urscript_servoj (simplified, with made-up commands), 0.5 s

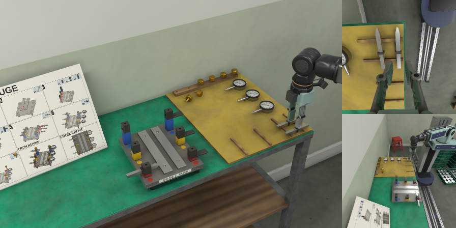R joints 66 86 14 14 0 -86 -66, 252 -443 74, 0 0 -100, -1 100 0, 26. Torso joints 702. Base. Camera 1103 341 926, -35 -72 -60, -89 45 -3
servoj([1.1433, 1.5088, 0.014, 0.014, 0.0026, -1.5086, -1.1501])
rq_move(185)
set_torso([0.702])
set_base([0.000, 0.000, 0.0000])

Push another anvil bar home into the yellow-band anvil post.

servoj([1.1411, 1.4567, 0.015, 0.015, 0.0010, -1.4573, -1.1469])
